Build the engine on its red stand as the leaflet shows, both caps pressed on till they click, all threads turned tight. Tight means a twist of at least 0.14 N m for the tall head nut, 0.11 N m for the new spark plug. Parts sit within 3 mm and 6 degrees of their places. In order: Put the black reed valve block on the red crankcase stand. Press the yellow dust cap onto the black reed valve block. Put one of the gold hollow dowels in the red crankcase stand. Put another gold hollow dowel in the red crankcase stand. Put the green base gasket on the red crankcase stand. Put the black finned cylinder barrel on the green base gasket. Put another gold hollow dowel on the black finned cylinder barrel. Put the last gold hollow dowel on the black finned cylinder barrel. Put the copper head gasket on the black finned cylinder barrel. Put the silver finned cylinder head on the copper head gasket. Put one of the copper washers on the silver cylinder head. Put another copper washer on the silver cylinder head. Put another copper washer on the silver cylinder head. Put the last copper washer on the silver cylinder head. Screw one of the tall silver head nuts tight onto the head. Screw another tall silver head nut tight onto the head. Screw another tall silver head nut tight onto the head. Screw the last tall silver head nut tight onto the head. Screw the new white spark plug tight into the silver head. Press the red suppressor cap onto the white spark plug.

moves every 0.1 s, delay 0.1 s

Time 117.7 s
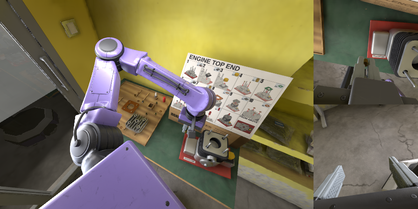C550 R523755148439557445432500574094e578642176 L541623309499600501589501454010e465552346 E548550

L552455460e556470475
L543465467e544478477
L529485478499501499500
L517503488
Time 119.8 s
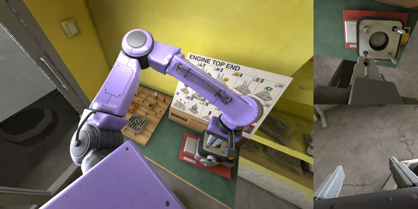C550 R523754148439557445432500574094e579642176 L560619294500600501588500452010e491544338 E548550

L500531500e507516505
L499526500
L500518500
L500509500
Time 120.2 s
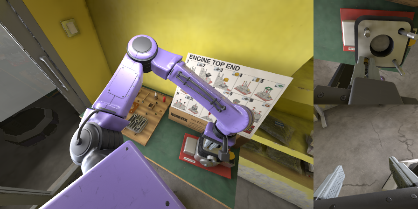C550 R523754148439557445432500574094e579642176 L560628294500600501588501452010e493548338 E548550

hold
hold
hold
L500500500500500500511
hold
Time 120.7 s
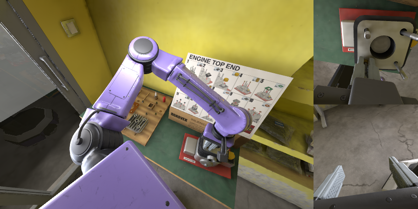C550 R523754148439557445432500574094e579642176 L560629294500600501588500452010e494549339 E548550

hold
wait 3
L500493500
L500483500
L500465500e490484497
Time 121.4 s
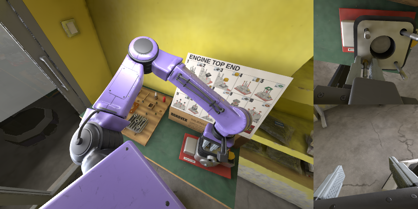C550 R523754148439557445432500574094e579642176 L560629294500600501588500452021e494549339 E548550

L498450501e486479495
L494445506e479478497
L487451514e472482500
L476470527e462493508
